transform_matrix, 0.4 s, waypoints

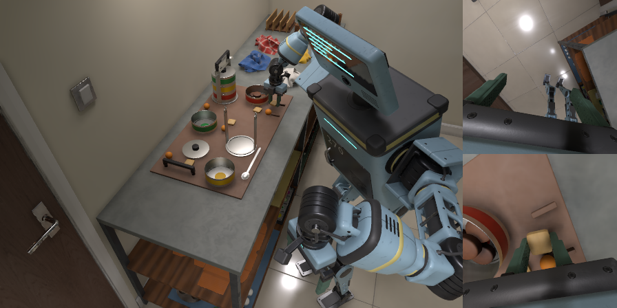R 23 -633 46, 0 0 -100, -50 87 0, 35. L 498 340 358, 0 0 -100, 0 -100 0, 110. Base. Camera 779 627 1077, -27 -67 -69, -92 40 -4
right matrix: -0.866 -0.500 0.000 0.023 -0.500 0.866 0.003 -0.633 -0.002 0.003 -1.000 0.046; gripper: 0.035
left matrix: 1.000 0.000 -0.001 0.498 0.000 -1.000 -0.003 0.340 -0.001 0.003 -1.000 0.358; gripper: 0.110
base: 0.000 0.000 0.000

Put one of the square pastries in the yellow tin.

right matrix: -0.851 -0.526 -0.002 0.046 -0.526 0.851 0.003 -0.636 0.000 0.003 -1.000 0.129; gripper: 0.032
left matrix: 1.000 0.000 0.000 0.498 0.000 -1.000 -0.004 0.340 0.000 0.004 -1.000 0.358
